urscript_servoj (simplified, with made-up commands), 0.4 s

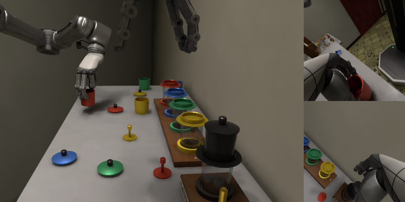R joints 82 55 -54 89 -106 76 -148, 684 -120 296, 0 0 -100, 94 34 0, 104, tips 9 -10 133, 25 112 135, 7 113 135, -11 113 131. L joints 14 66 -11 131 101 -81 -47, 426 295 70, 0 0 -100, 11 99 0, 47, tips 13 -18 134, 26 -81 135, 6 -82 135, -11 -47 60. Torso joints 678. Camera 704 -569 344, -4 95 -32, 100 5 2
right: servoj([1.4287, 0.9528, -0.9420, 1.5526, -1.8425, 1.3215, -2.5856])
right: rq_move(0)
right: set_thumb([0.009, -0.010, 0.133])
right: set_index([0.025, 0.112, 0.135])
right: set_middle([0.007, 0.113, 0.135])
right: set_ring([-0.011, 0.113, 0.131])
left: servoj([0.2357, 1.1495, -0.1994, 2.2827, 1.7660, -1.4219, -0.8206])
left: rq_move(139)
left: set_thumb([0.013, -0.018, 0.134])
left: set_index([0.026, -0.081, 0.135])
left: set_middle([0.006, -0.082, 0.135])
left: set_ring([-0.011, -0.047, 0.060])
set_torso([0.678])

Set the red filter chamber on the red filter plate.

right: servoj([1.4287, 0.9535, -0.9416, 1.5540, -1.8422, 1.3217, -2.5848])
left: servoj([0.4437, 1.1298, -0.2268, 2.0808, 1.7662, -1.4554, -0.7035])
left: rq_move(175)
left: set_thumb([0.013, -0.031, 0.132])
left: set_index([0.025, -0.075, 0.134])
left: set_middle([0.007, -0.075, 0.133])
left: set_ring([-0.011, -0.046, 0.060])
